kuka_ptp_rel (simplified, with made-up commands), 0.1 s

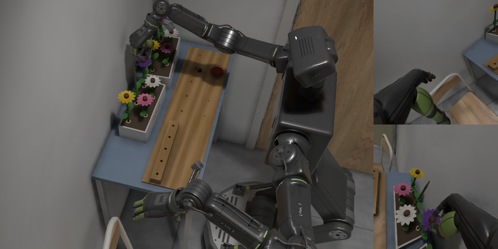R joints 72 23 -29 52 65 -89 -31, 644 -217 1003, -9 7 -99, 70 72 -1, 7, tips 15 30 124, 16 61 125, 7 44 71, -10 40 63, -21 40 57. L joints 54 104 -38 116 94 -66 19, 382 448 1071, 0 0 -100, -100 0 0, 96, tips 15 12 123, 21 -106 124, 4 -106 125, -13 -107 122, -28 -104 102. Torso joints 396. Base. Camera 221 992 2254, 11 -60 -80, -97 -25 5

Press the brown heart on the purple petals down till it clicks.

R: GRIP(4.5)
R: SET_thumb({thumb_x -0.6, thumb_y -2.7, thumb_z 0.4})
R: SET_index({index_x 0.1, index_y 1.1, index_z 0.4})
